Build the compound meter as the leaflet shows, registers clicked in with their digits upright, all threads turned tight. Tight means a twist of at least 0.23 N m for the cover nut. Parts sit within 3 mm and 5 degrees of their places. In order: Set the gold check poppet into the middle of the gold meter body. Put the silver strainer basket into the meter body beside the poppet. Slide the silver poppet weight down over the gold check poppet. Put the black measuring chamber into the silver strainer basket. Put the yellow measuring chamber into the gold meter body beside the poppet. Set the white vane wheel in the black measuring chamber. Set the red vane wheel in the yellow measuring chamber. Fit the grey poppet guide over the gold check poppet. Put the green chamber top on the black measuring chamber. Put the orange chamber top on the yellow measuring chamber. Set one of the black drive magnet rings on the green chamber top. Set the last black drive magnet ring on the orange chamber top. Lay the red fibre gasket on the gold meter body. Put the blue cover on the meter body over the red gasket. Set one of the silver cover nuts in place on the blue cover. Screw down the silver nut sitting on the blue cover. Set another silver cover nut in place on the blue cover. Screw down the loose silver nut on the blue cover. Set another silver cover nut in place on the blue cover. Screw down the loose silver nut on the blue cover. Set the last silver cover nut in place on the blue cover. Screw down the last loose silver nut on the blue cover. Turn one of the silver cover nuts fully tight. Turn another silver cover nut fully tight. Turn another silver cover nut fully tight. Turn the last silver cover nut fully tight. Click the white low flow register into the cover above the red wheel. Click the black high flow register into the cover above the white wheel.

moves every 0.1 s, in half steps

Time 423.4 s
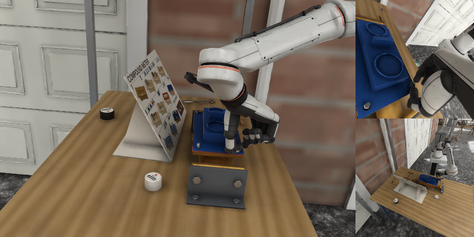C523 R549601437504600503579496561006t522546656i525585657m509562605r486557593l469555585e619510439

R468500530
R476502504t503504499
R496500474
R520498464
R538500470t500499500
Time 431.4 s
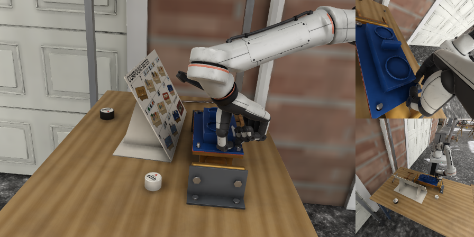C523 R545601439504600502580495560003t525549654i525585657m509562605r486557593l469555585e616515441

R520498464
R538498470i500497499
R528498498
R508498530i500498499
R484498538
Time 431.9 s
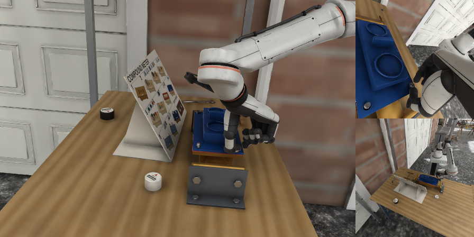C523 R549601437503600503579496561007t523545655i525585657m509562605r486557593l469555585e619510439

R470498530
R478502504
R496500472t500501500
R520498466500498502500
R538500470i500497499
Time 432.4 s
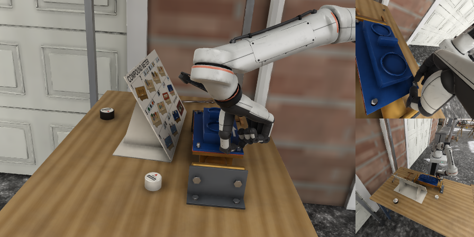C523 R546601436504600503579496561005t525549654i525588657m509562605r486557593l469555585e617514439

R528498498500496500500i501496499
R508498530500494500500
R484498538
R470498528500496500500
R478502502500496498500t502504499i499500500
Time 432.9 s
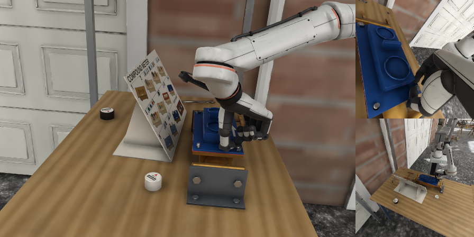C523 R545601440503600503576496564003t524548655i526584657m509562605r486557593l469555585e618512440

R498500472500496500500
R522500466500496502500t501500500
R540498471498496500500t500499500
R528498500500494500500i501496499
R506498530
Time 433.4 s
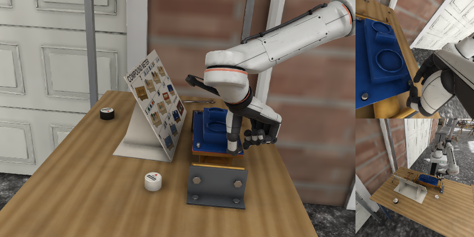C523 R550601436503600503573496568004t524548655i525585657m509562605r486557593l469555585e621508438

R482498536500496500500i500499500
R466498526500496500500t501503499
R476502500500496500500t502504499
R500500474500496500500
R526498468500496500500
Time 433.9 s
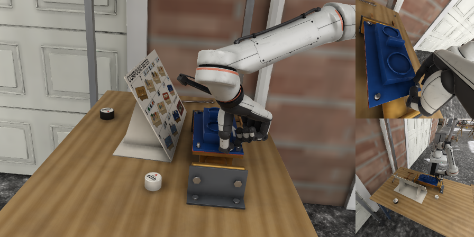C523 R545601438503600503571495570004t525549654i525587658m509562605r486557593l469555585e618512438

R542498473500496500500i500498499
R528496502500494502500
R504498530i500498499
R478498536500496500500i500499499
R464500524500496498500
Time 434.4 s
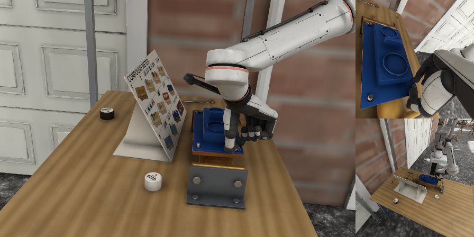C523 R547601439503600503567496574005t524547655i525585656m509562605r486557593l469555585e621506439

R478502498500496498500
R502500472500496500500
R528498468500496502500
R546500475i500498500
R534498488i500496499
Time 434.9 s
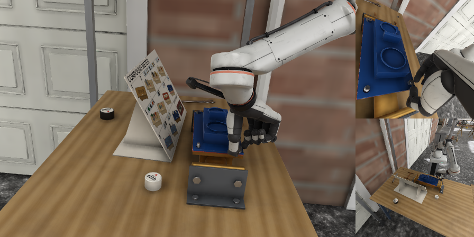C523 R550601434503600503565496576003t525549654i525585657m509562605r486557593l469555585e622506437

R514498498i500498500
Ri500499500
hold
R502496502t500498500i500502500
R504478508498502502500t499493501i499506500
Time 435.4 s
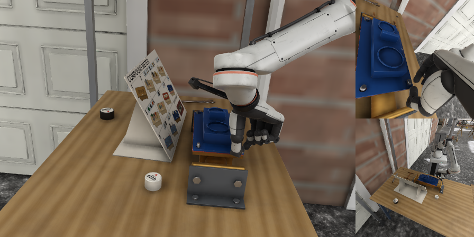C523 R551601434503600503565496576004t525548654i525585657m509562605r486557593l469555585e623504437

R506456518496502504500
R513444546496502504500t500496500
R519450576496504502500
R523464596496506500500
R525480604498508500500
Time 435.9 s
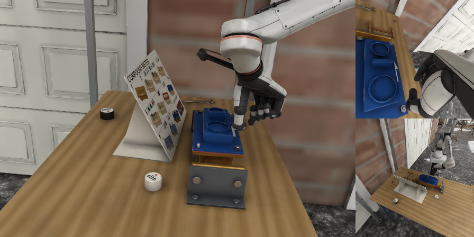C523 R555589451500600499568501573012t524543654i524590657m509562605r486557593l469555585e630491446

R525492604502508500500
R527496606502508498500
R525498606502508498500
R525498606502508500500
R527500606502508500500
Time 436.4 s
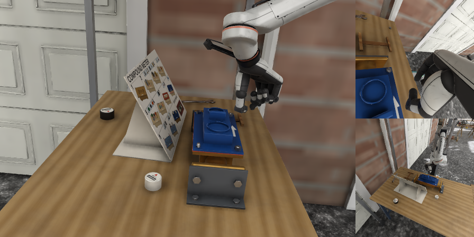C523 R561589480499600499574501568012t524543654i524590657m509562605r486557593l469555585e635483458

R525498604502510498500
R525500606502510498500
R525500606502510500500
R525498606502510500500
R525498606502510500500
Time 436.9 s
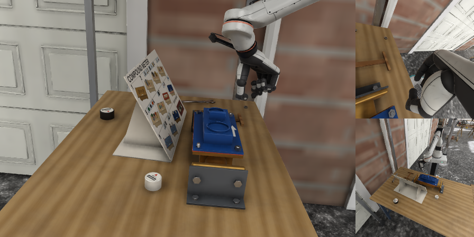C523 R568589509500600499580501561012t524543654i524590657m509562605r486557593l469555585e638481470

R525500606502510500500
R525500604502510498500
R525502602502510498500
R525504602502510500500
R525506604502508500500
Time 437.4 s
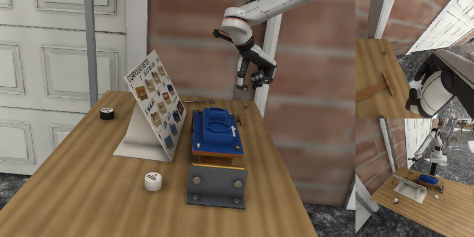C523 R574590537500600499585501553012t524543654i524590657m509562605r486557593l469555585e638483483

R525510604502508500500
R523516602502510500500
R523520600504510502500
R525526600504508502500
R525530596502506500500
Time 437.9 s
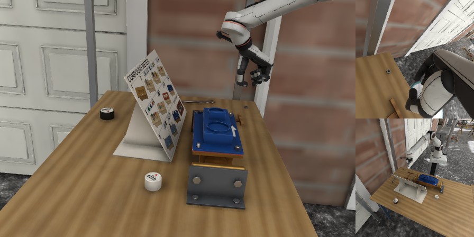C523 R580595563500600499589500546012t524543654i524590657m509562605r486557593l469555585e636491496

R523542592502506500500
R519552586502508502500
R517566574502508502500
R515576564502506500500
R511578544502504500500
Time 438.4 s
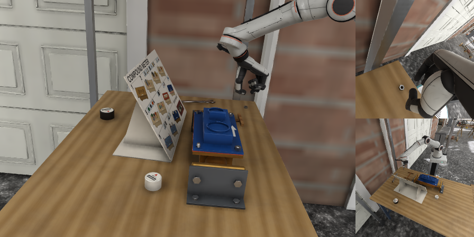C523 R585611586501600499592500540012t524543654i524590657m509562605r486557593l469555585e633507510

R506572524
R502558508504502502500
R502542502
R500522498
hold
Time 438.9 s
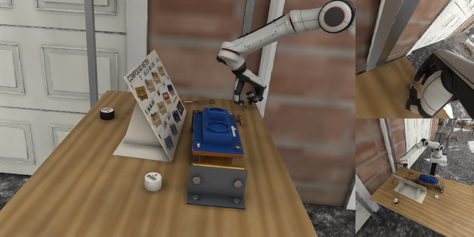C523 R586626589500600500592500538012t524543654i524590657m509562605r486557593l469555585e630516514

hold
hold
R502498498
hold
hold
R502498496
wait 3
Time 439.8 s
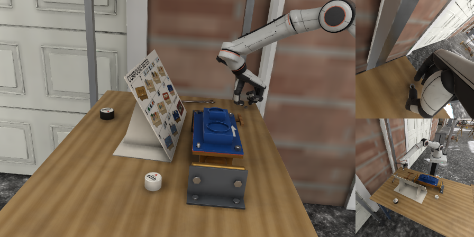C523 R586626589500600500592500538012t524543654i524590657m509562605r486557593l469555585e630516514

R502498498500492500500
R500498498500480500500
R500498498500472500500
R500498500500470502500
R500500500500470502500
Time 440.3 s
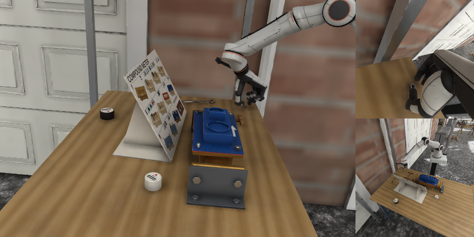C523 R586626589500600500584500555012t524543654i524590657m509562605r486557593l469555585e632510512

R500500500500472500500
R500500500500472500500
R502500500502472500500
R502500500502480500500
R502506498
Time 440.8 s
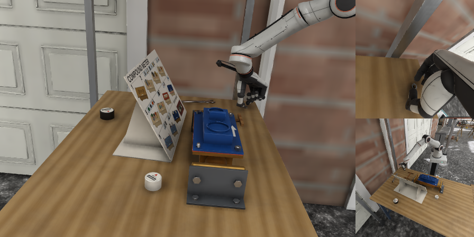C523 R585627590500600500567500574012t524543654i524590657m509562605r486557593l469555585e634504510

R502508500
R502508500
R502508498500500502500
R502510498
R502498498
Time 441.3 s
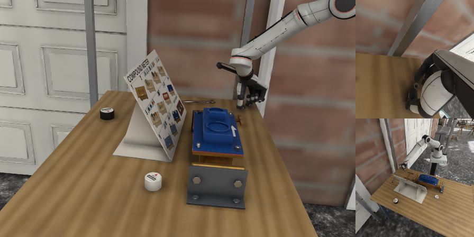C523 R585629590500600500567500574012t524543654i525590656m509562605r486557593l469555585e634505510

hold
hold
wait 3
Rt500503500
Rt500507500i501495500
R502496498
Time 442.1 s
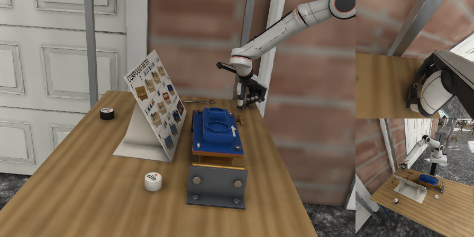C523 R585629590500600500567500574009t524546655i525590657m509562605r486557593l469555585e634505510

Rt500504500i501495500
Ri500495500
Rt500501500i500495500
Rt500502500i500498500
Rt500500499i500499499m500500499l501500499
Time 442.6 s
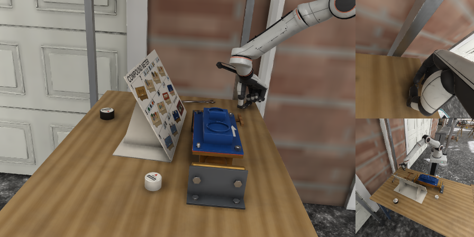C523 R585629590500600500567500574002t524550655i525583657m509562605r486557593l469555585e634505510

Rt501502498i501497498m500500496r500500497l501501497
Rt501503497i501496497m500499495r500500496l501501496
Rt500502499m500500495r500500496
Rt500505499i500495499m500500495r500500496l501501496
Rt500504499i500496499m500500496r500500496
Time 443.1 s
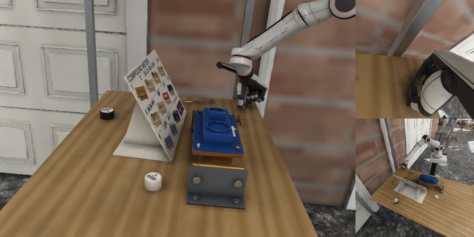C523 R585629590500600500567500574001t525549654i526582656m509562599r486557589l470556580e634505510

Rt500502500i500498500m500500496r500501496l500501497
Rt500502499m500500496r500501496l500501497
Rm500501497
Rm500501499r499501499l500500499
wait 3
R502496498
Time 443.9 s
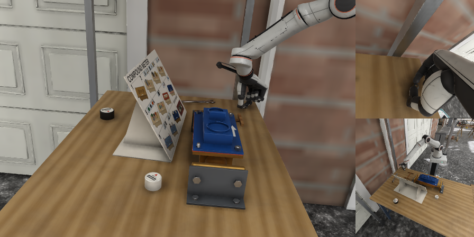C523 R585629590500600500567500574002t525550654i526582657m509563594r486559584l469558576e634505510

R502480498500502500500
R500458498500504500500
R500432496502512500500
R500410492500520498500
R498398488500528498500t500504499i500497499r500501499
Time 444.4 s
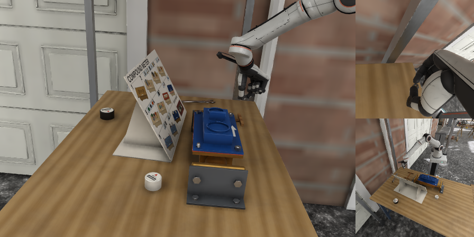C523 R585615589500600500573500568002t524550654i526582657m509563594r486559584l469558576e636500508

R496398482500534500500i501496498m500500499r500501498l501500499
R494404474500538500500i501495498m500501497r500501497l501501498
R492410466498538498500t501505498r500501497l500501497
R487420458498536498500t501506497i501494497m500501497r500501497l500501498
R485430450498536498500r500501498
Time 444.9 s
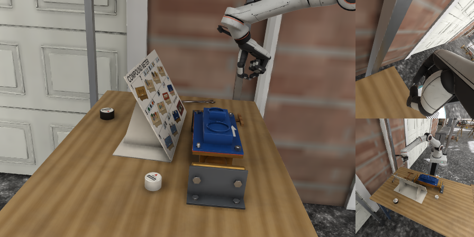C523 R583592583500600501590500543002t524550655i526582657m509564591r486560581l469559574e636498505

R483442438498538500500t501507497m500500498l500501499
R481452428498538500500r499501499
R477464416500536498500
R473478406500536498500
R473492408498530500500
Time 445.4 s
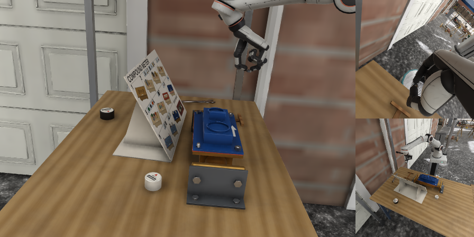C523 R577579564500600501600500510002t525550655i526582657m509564589r485561580l468560572e631500501

R479502420498524500500
R485510438498518500500
R491516458496512500500
R496516476
R500508492498502500500t500506497
